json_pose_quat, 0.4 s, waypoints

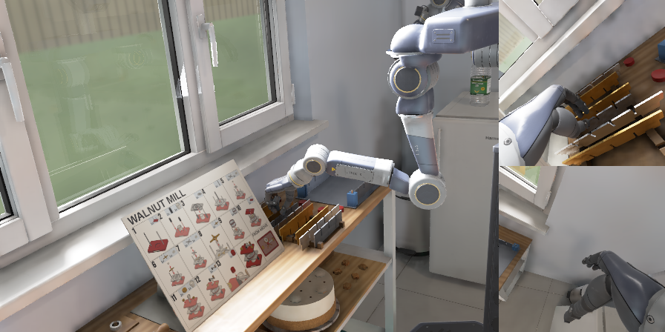R 460 -374 422, 0 0 -100, 100 0 0, 96, tips 15 -12 123, 21 106 124, 4 106 125, -13 107 122, -28 104 102. L 445 367 71, 17 4 -98, -95 -24 -17, 8, tips 15 -36 124, 24 -58 126, 7 -58 125, -10 -40 66, -22 -39 59. Base. Camera -590 1290 706, 74 -59 -33, -65 -75 -10
{"right": {"position": [0.460, -0.374, 0.422], "rotation": [0.002, -0.707, -0.707, 0.000], "gripper": 0.096, "thumb": [0.015, -0.012, 0.123], "index": [0.021, 0.106, 0.124], "middle": [0.004, 0.106, 0.125], "ring": [-0.013, 0.107, 0.122], "little": [-0.028, 0.104, 0.102]}, "left": {"position": [0.445, 0.367, 0.071], "rotation": [0.069, -0.786, 0.612, -0.053], "gripper": 0.008, "thumb": [0.015, -0.036, 0.124], "index": [0.024, -0.058, 0.126], "middle": [0.007, -0.058, 0.125], "ring": [-0.010, -0.040, 0.066], "little": [-0.022, -0.039, 0.059]}, "base": [0.000, 0.000, 0.000]}

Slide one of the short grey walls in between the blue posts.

{"right": {"rotation": [0.001, -0.707, -0.707, -0.001]}, "left": {"position": [0.445, 0.366, 0.052], "thumb": [0.015, -0.035, 0.124], "little": [-0.021, -0.039, 0.059]}}
